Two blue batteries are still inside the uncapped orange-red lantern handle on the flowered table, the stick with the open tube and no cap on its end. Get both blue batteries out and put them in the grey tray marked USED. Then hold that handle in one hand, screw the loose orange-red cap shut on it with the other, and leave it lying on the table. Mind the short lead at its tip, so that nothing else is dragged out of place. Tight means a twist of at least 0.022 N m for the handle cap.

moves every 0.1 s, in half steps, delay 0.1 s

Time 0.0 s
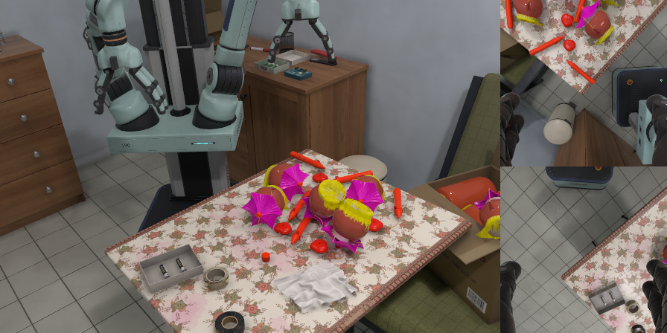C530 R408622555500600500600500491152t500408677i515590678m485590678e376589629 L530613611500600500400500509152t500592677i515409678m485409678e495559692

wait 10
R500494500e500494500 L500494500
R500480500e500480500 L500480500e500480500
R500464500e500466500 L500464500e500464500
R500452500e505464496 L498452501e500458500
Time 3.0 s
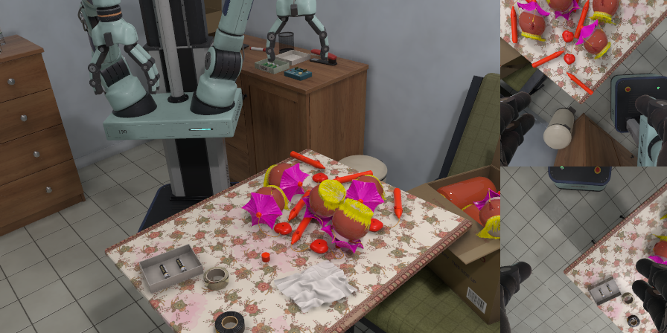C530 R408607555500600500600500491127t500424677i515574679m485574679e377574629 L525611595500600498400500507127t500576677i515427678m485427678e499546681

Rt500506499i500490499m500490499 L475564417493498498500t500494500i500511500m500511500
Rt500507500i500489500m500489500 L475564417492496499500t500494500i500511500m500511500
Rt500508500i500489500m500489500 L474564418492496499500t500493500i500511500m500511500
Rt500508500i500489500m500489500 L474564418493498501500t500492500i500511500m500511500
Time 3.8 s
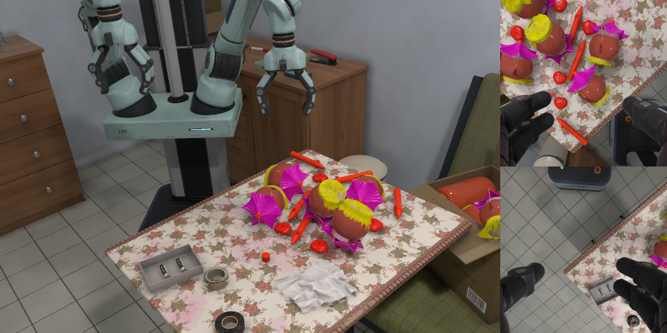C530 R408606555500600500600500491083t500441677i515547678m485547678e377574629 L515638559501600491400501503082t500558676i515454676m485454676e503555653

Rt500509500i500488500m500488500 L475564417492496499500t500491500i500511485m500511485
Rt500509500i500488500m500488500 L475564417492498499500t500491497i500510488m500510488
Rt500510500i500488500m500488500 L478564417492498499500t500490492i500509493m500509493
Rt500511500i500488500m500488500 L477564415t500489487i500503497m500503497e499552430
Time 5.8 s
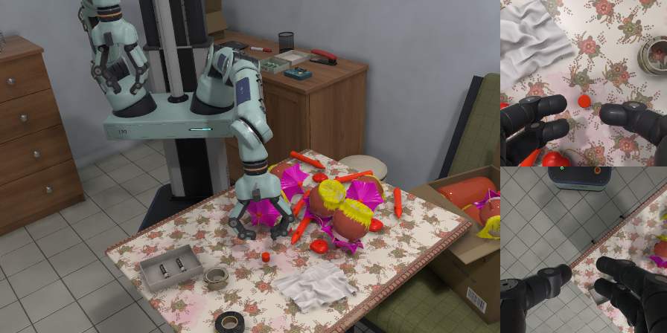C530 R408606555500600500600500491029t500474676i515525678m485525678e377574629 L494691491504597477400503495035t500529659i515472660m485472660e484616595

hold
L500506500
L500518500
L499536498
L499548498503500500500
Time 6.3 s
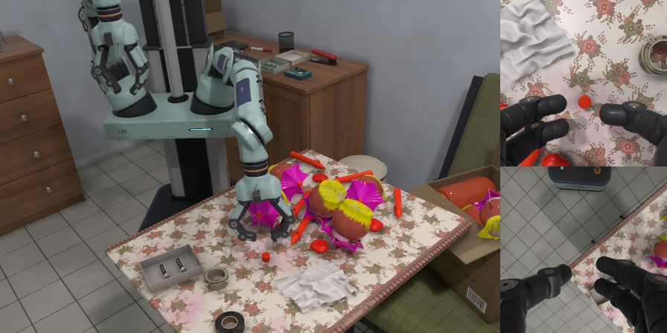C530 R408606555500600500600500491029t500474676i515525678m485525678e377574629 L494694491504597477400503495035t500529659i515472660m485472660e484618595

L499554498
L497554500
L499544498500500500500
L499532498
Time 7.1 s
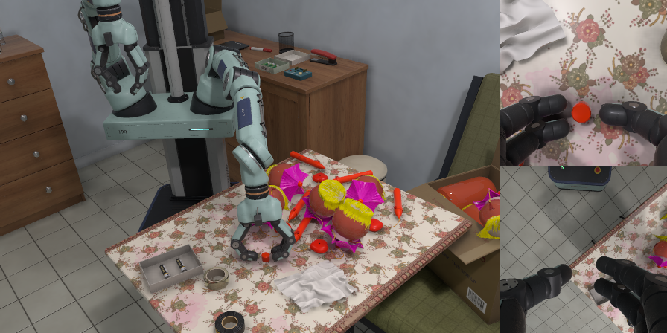C530 R408606555500600500600500491029t500474676i515525678m485525678e377574629 L494708491504597478400503495034t500529659i515472660m485473659e483627593

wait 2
L498512501m500499503
L498514501m500498503
L498518501
L500500500m500498504
hold
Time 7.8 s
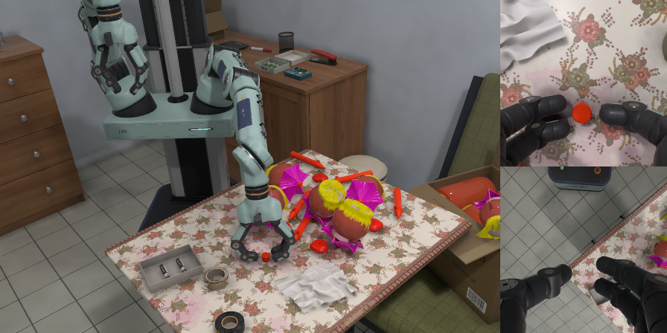C530 R408606555500600500600500491029t500474676i515525678m485525678e377574629 L494708491504598479400503495034t500529658i515472660m485473659e483627593

Lm500497504
L500504500
hold
hold
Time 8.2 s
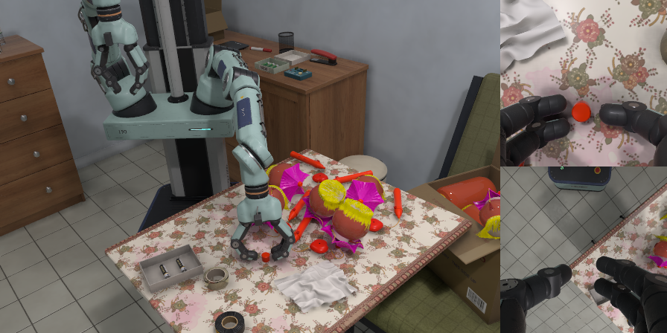C530 R408606555500600500600500491029t500474676i515525678m485525678e377574629 L494708491504598478400503495034t500529658i515472660m485473660e483627593

Lt500497500i500504500m500503501
L500504500t500495500i500505500m500505500
Li500505500m500506500
Lt500496500i500505500m500505500
Li500505500m500505500
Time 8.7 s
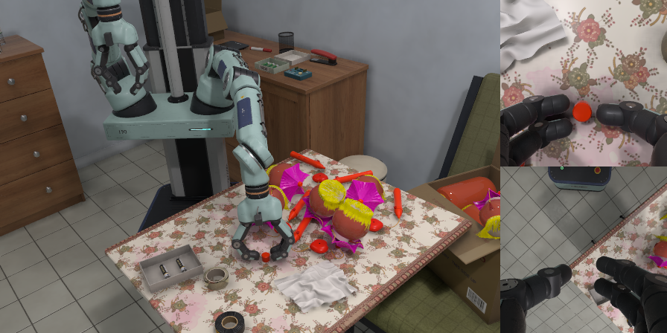C530 R408606555500600500600500491029t500474676i515525678m485525678e377574629 L494708491504598478400503495025t500525658i515477660m485478660e483627593

Lt500498500i500505500m500505500
Lt500497500i500505500
Lt500496500i500505500m500504501
Lt500496500i500505500m500504501
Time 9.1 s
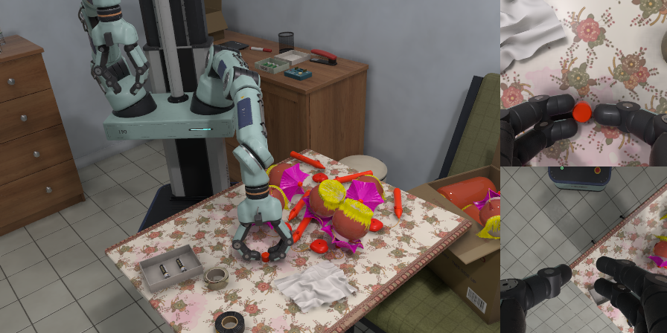C530 R408606555500600500600500491029t500474676i515525678m485525678e377574629 L494708491504598478400503495017t500522659i515482660m485483659e483627593

Lt500499500i500502500m500504501
Lt500501500i500500499m500504501
Lm500504501
Lm500504500
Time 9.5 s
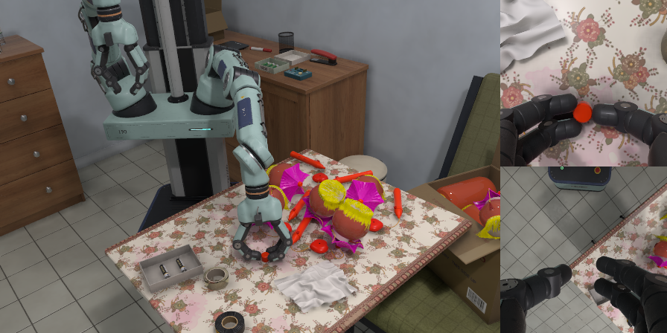C530 R408606555500600500600500491029t500474676i515525678m485525678e377574629 L494708491504598478400503495013t500521659i515484661m485488660e483627593

Lt500497499i500502499m500499500
Lt500495498i500504499m500500499
Lt500493497i500506498m500501499
Lt500494497m500502499
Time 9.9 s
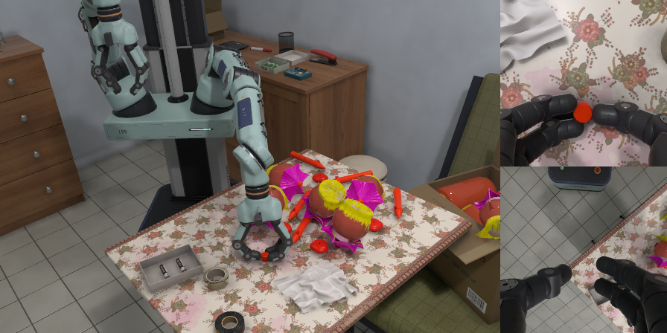C530 R408606555500600500600500491029t500474676i515525678m485525678e377574629 L494708491504598478400503495011t500520658i515484660m485489659e483627593

Lt500494498i500506498m500503499
Lt500494498m500503499
Li500507497
hold
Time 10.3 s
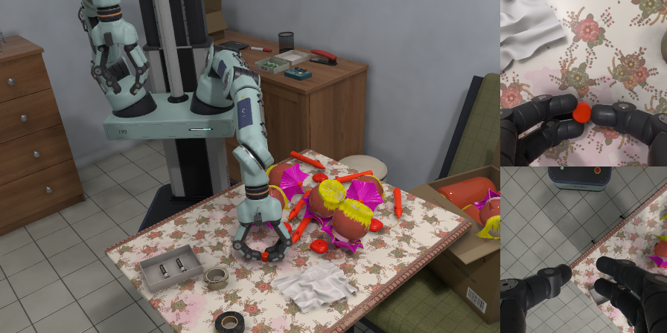C530 R408606555500600500600500491029t500474676i515525678m485525678e377574629 L494708491504598478400503495009t500518658i515484660m485490659e483627593

L500496500
L500488500
L495474504
L489456512
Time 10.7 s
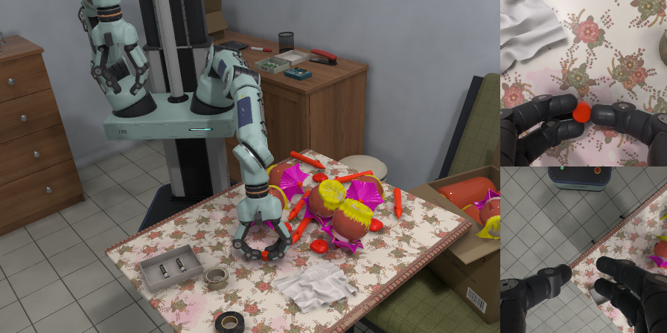C530 R408607555500600500600500491029t500474676i515525678m485525678e377574629 L494706491504598478400503495009t500518658i515484660m485490659e484624594

L481446524
L473450536
L468456542
L464456551
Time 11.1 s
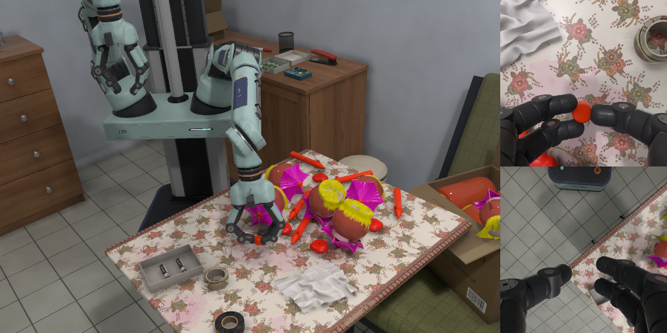C530 R408606555500600500600500491029t500474676i515525678m485525678e377574629 L488696498504597478400503495009t500518658i515484660m485490659e486605599

L458448559
L450444565
L447444570
L445454574
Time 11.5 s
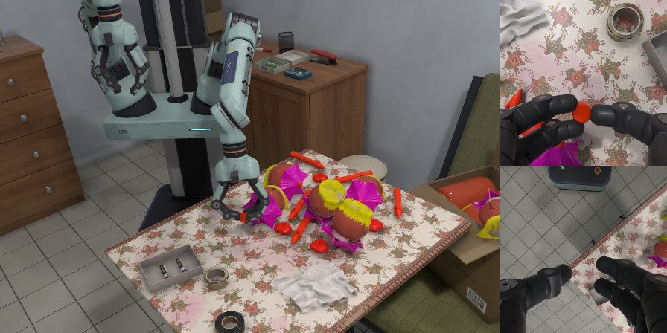C530 R408606555500600500600500491029t500474676i515525678m485525678e377574629 L478685511504597477400503495009t500518658i515484660m485490659e486585609

L443466576
L443486576e496446542
L443512576
L446536573
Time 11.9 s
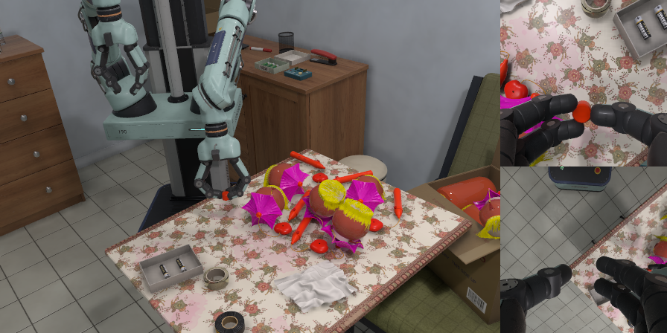C530 R408606555500600500600500491029t500474676i515525678m485525678e377574629 L466681527504597478400503495009t500518658i515484660m485490659e484572619

L448554569
L450564565
L453570562
L459568554
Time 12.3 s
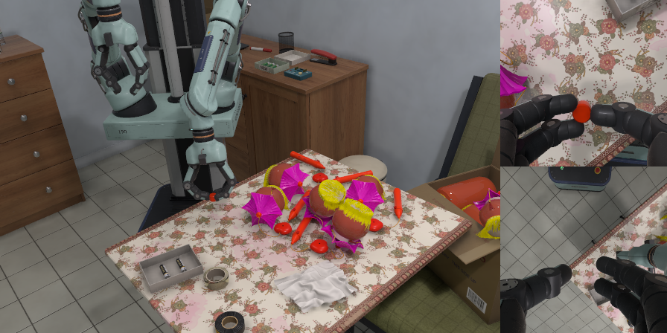C530 R408607555500600500600500491029t500474676i515525678m485525678e377574629 L456694541504597478400503495009t500518658i515484660m485490659e479570620

L469560541
L482548525
L492540512
L498530504
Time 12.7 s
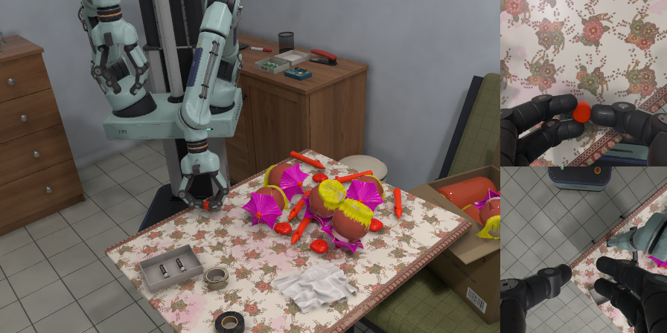C530 R408606555500600500600500491029t500474676i515525678m485525678e377574629 L451705548504598478400503495009t500518658i515484660m485490659e473572617

L498520501
L500510500
hold
hold
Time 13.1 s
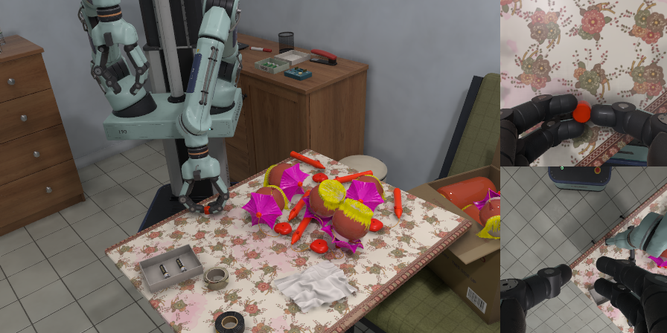C530 R408606555500600500600500491029t500474676i515525678m485525678e377574629 L451708548504598478400503495009t500518658i515484660m485490659e473573616

Lt500496498i500506497
Lt500498499i500502499m500501500
Lt500501500i500499500m500499500
hold
Lt500501500i500499500
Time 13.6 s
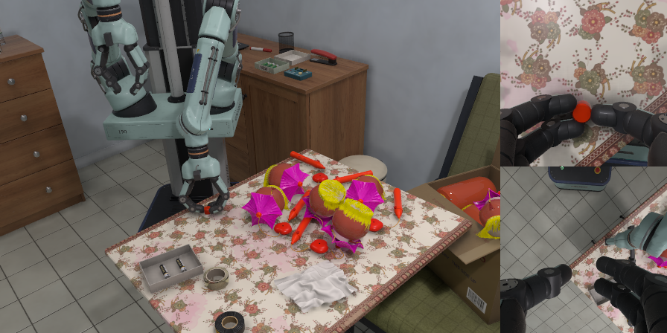C530 R408606555500600500600500491029t500474676i515525678m485525678e377574629 L451708548504598478400503495011t500519659i515483661m485489659e473573616

Lt500501500i500499500m500498500
Lt500503500i500497500m500496500
Lt500507501i500494500m500490501
Lt500509500i500490499m500484500
